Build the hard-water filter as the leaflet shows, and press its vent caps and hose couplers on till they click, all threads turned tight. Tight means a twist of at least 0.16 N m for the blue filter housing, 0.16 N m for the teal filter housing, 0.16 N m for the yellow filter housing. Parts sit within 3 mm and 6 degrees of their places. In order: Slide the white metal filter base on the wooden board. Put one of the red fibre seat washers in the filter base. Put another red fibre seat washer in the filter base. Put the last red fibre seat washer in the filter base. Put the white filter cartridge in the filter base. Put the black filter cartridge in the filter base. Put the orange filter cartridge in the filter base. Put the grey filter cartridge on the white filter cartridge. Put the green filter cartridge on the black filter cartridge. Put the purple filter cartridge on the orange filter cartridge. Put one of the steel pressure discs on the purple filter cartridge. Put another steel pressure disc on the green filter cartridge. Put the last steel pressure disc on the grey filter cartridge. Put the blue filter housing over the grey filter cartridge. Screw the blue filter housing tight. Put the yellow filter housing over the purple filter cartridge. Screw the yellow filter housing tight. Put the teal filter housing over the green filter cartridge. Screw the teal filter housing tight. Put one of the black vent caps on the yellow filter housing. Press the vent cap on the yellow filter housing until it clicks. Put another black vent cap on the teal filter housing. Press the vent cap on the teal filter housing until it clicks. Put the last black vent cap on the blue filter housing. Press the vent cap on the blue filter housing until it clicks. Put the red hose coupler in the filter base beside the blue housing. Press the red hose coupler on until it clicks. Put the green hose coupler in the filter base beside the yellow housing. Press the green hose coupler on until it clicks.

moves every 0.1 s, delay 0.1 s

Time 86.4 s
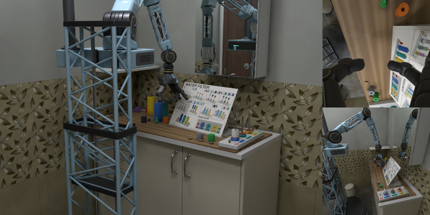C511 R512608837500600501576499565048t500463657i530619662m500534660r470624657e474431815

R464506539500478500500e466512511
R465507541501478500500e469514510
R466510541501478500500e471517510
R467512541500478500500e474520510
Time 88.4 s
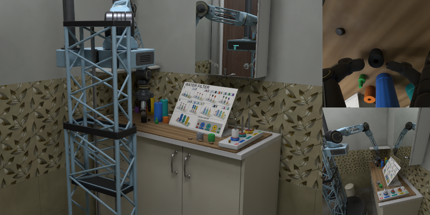C511 R474640877500600500502500600048t500463657i530619662m500534660r470624657e448467832

R500510499e498510502
Re497505501
hold
hold
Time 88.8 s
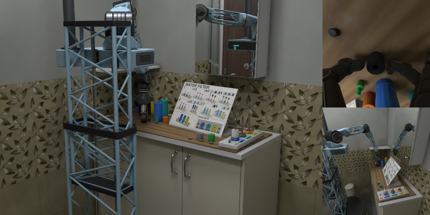C511 R474645877500600500502500600048t500463657i530619662m500534660r470624657e448472832

hold
R500500500
Rt500501500m500498500
R500501500t500505500m500495500
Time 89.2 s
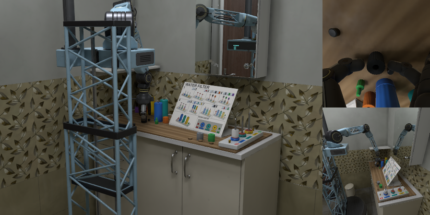C511 R474644877500600500502500600048t500463657i530619662m500534660r470624657e448472832

R500502501t500508500m500492500
Rt500509500m500495500
Rt500505500m500495500
Rt500499500m500499500
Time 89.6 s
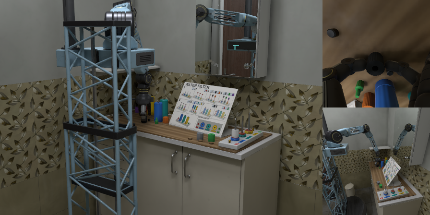C511 R474645877500600500502500600035t500470657i530619662m500528660r470624657e448473833

Rt500500499i500504496m500496498r500497502
Rt500502498i500500499m500492496r500493506
Rt500505498i500496503m500491496r500492506
Ri500495504m500493498r500492506
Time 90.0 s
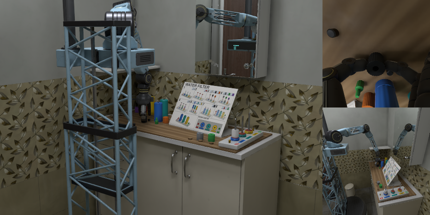C511 R474645877500600500502500600032t500470657i530617663m500526659r470621660e448472833

Rt500506499i500496503m500492498r500492506
Ri500498502r500492505
Rt500506498i500498502m500491497r500492505
Rt500506498r500492505
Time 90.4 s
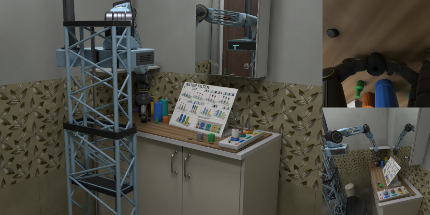C511 R474645877500600500502500600031t500471657i530611669m500525659r470611667e448472833

Rr500492505
R500498499i500497502r500492505
R500492499i500495503r500492504
R500484497
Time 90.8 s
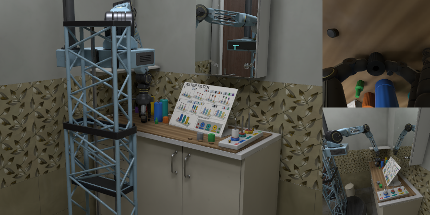C511 R474645877500600500502500600030t500472657i530608670m500525660r470602673e448472833

R500472494
R500462490501501499500i500498501r500497501
R500453485501502499500
R501449481501502499500
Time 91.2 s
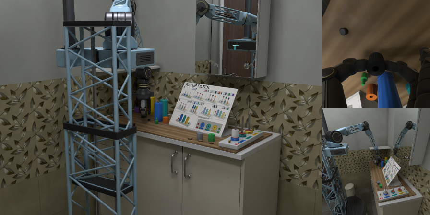C511 R474634875500600501503499600030t500472657i530603673m500525660r470596676e448461830

R506449478501503500500i500498501
R511453474500505500500e501454480
R522464469499508500500
R531476465499511500500
